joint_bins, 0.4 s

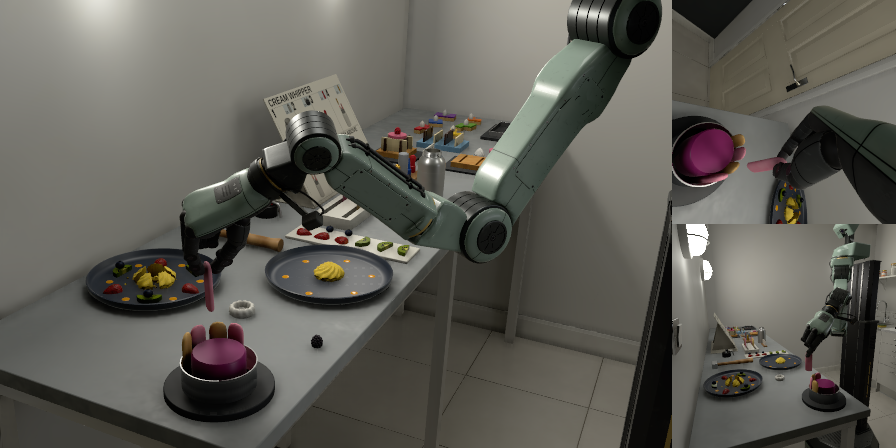R joints -49 31 95 -26 -86 -7, 594 435 184, 33 -29 -90, 76 65 7, 0, tips 19 44 149, 22 69 150, 8 53 78, -14 50 69. Torso joints 731. Base. Camera 35 1364 672, 33 -87 -36, -93 -37 3

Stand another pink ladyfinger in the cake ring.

114 147 91 129 145 133 0 128 128 128 128 128 128 128 128 128 128 128 128 128 128 128 128
